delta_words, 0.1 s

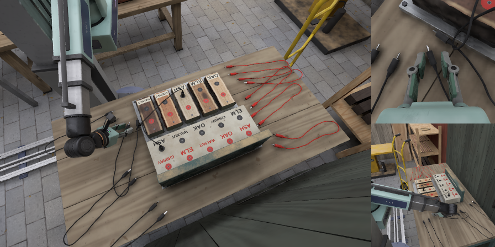R -270 767 320, 39 71 59, 83 0 -55, 30. Base. Camera 1606, -1 91 41, 100 1 0

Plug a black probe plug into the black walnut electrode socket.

R close 30 B500500500
